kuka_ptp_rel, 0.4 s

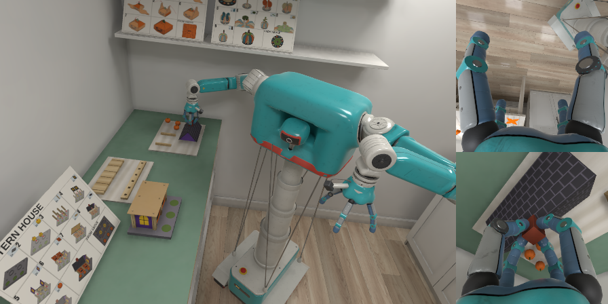R joints -54 45 46 109 -113 87 -155, 38 -651 108, 1 0 -100, 58 -81 1, 16, tips 0 -14 123, 17 0 123, 0 16 123, -13 0 122. L joints 67 77 -42 116 -78 106 -33, 384 327 365, 0 0 -100, 0 -100 0, 126, tips 0 73 123, 73 0 123, 0 -73 123, -73 0 123. Torso joints 555. Base. Camera 1056 384 934, -66 -48 -58, -64 76 10

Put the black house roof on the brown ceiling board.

R: PTP_REL {A1 10.05, A2 7.66, A3 -4.95, A4 2.31, A5 -0.10, A6 5.72, A7 12.48}
R: GRIP(1.5)
L: PTP_REL {A1 -0.09, A2 0.17, A3 0.08, A4 0.14, A5 0.06, A6 -0.08, A7 -0.01}
